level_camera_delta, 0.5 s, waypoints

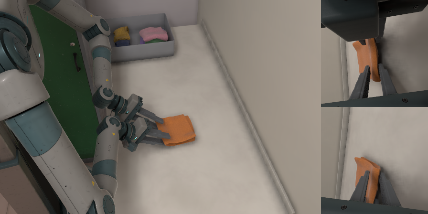R 1 993 749, 74 61 28, -58 79 -19, 28. L -23 993 830, 81 59 -3, -58 79 -18, 24. Base. Camera 1029, -1 73 68, 100 1 0

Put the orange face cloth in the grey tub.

R501448424505502522512 L474461481502477511517 B500500500
